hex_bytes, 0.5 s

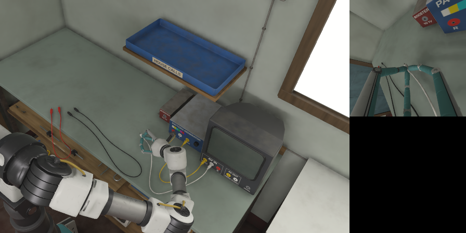R -47 1237 964, -49 51 71, 29 86 -42, 4, tips 0 -8 197, 8 3 198, -8 3 198. Base. Camera 1283, 6 74 67, 100 -8 0

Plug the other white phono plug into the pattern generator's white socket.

97785A79A7BD98B8CBFF7800800800800800800800800800800800800
